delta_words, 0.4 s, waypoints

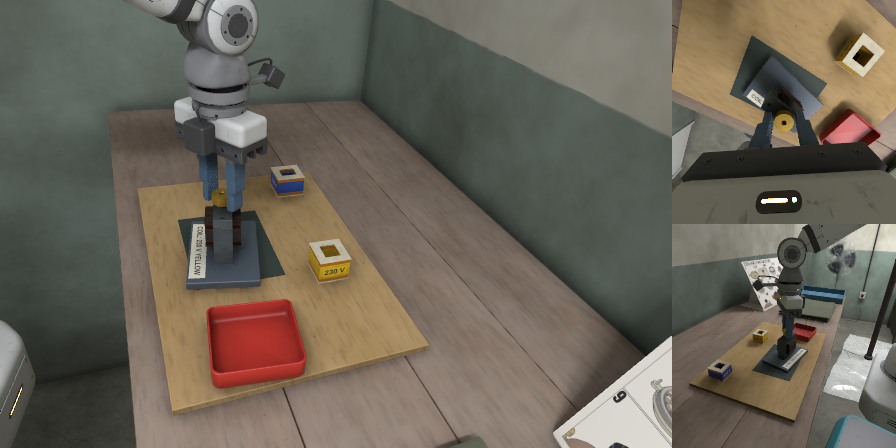R -115 353 571, 0 100 0, 84 0 -55, 32. Camera 1305, 6 56 83, 99 -10 0

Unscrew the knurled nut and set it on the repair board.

R up 1 ccw 7 close 32
